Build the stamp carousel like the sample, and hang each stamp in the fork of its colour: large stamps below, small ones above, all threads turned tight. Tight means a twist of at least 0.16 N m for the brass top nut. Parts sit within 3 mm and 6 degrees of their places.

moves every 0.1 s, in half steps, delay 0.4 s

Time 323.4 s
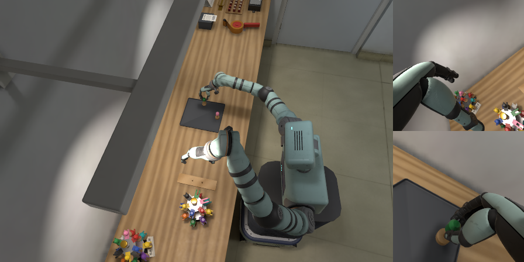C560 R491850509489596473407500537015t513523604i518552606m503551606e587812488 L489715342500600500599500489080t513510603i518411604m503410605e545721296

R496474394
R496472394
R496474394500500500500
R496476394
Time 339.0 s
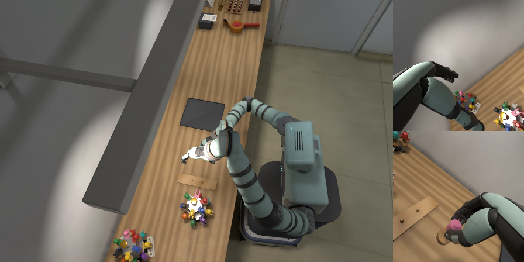C560 R494829402496596471401500511015t513525604i518552605m504553605e555815471 L489715342500600500599500489080t513510603i518411604m503410605e545721296

R481476401500518500500
R484478402498518501500e459472398
R484478408499516503500e469476403
R488482426499512503500e479480420
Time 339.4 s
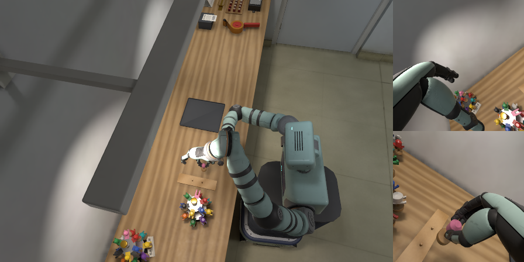C560 R488824377492596473404500529015t513525604i518552605m504553605e533806447 L489715342500600500599500489080t513510603i518411604m503410605e545721296

R491486448498508501500e489486443
R495490474
hold
hold
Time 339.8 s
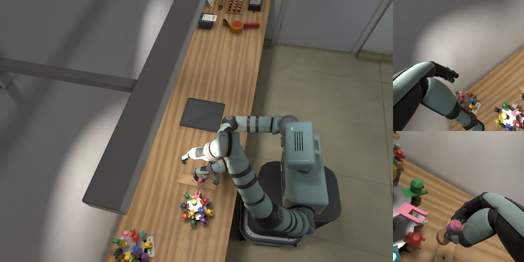C560 R484820358488596474408499540015t513525604i518552605m504553605e527800430 L489715341500600500599500489080t513510603i518411604m503410605e545721296

hold
hold
hold
hold
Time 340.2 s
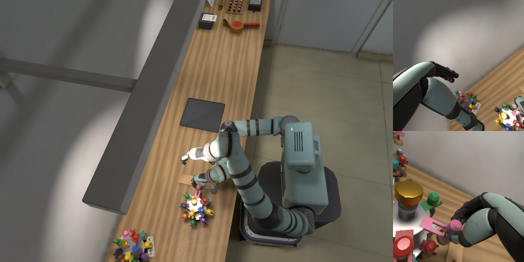C560 R483819351487596474410499543015t513525604i518552605m504553605e525798422 L489715341500600500599500489080t513510603i518411604m503410605e545721296

R505498503
Rt502510498
R503496503
Rt501508498i500496499m500496499
